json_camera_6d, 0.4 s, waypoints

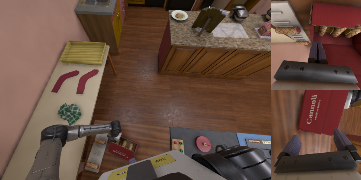R -16 493 568, -40 -9 91, -7 -99 -12, 94. L -177 407 735, -21 81 55, 90 38 -21, 2. Base. Camera 1805, 0 -36 -93
{"right": {"position": [-0.016, 0.493, 0.568], "rotation": [-0.914, 0.116, -0.390, -0.072, -0.990, -0.125], "gripper": 0.094}, "left": {"position": [-0.177, 0.407, 0.735], "rotation": [0.377, -0.447, 0.811, 0.902, 0.377, -0.211], "gripper": 0.002}, "base": [0.000, 0.000, 0.000]}

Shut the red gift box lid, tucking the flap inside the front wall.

{"right": {"position": [-0.090, 0.543, 0.598], "rotation": [-0.948, -0.096, -0.303, 0.181, -0.947, -0.265], "gripper": 0.094}, "left": {"position": [-0.177, 0.407, 0.735], "rotation": [0.376, -0.447, 0.811, 0.902, 0.377, -0.210], "gripper": 0.003}, "base": [0.000, 0.000, 0.000]}
